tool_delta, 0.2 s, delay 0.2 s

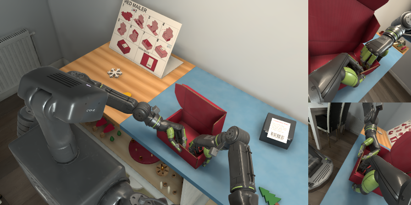R 171 992 656, -16 98 -14, -68 -1 73, 43, tips 15 13 124, 21 69 125, 4 73 125, -12 67 122, -28 67 109. L 114 984 701, 35 52 -78, -89 -10 -46, 0, tips 18 -34 124, 21 -47 124, 4 -46 124, -12 -45 120, -27 -49 109. Base. Camera 1893, 0 72 70, 100 0 0

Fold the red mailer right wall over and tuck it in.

R497494510508514502496t500504500i500495500m500501500r500503500l500496500 L494502506499502500501t500472488i498514494m501506497r500501499l500500500 B500500500
